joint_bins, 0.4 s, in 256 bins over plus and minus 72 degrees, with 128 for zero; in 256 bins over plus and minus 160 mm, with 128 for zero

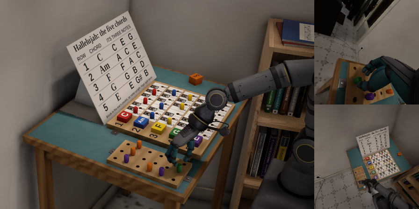R joints 7 -1 36 116 27 33 -42, 400 250 62, 0 0 -100, 61 79 0, 25, tips 12 20 105, 20 58 105, 6 58 105. Torso joints 349. Base. Camera 45 1283 918, 34 -78 -52, -90 -43 7

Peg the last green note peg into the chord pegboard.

128 129 128 129 128 126 127 80 128 128 128 128 128 128 128 128 128 128 128 128 128
